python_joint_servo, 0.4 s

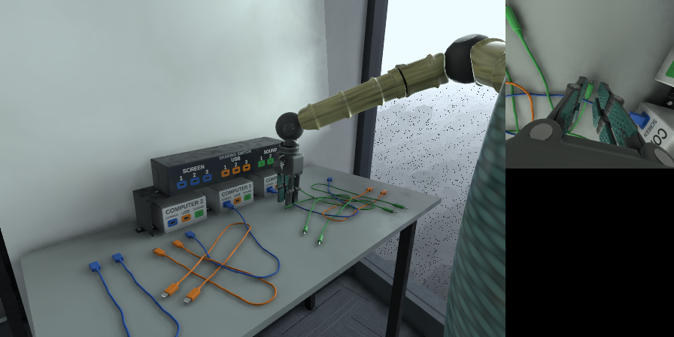R joints 104 41 58 94 -80 -67 -49, 802 -229 40, 1 0 -100, 99 14 1, 22. Torso joints 620. Camera 79 353 430, 81 -50 -30, -53 -85 -2
arm.servo_j([1.823, 0.712, 1.013, 1.643, -1.402, -1.162, -0.864])
arm.gripper.move(0.022)
torso.move(0.620)

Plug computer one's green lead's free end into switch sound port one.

arm.servo_j([1.796, 0.681, 1.012, 1.644, -1.420, -1.140, -0.836])
torso.move(0.621)
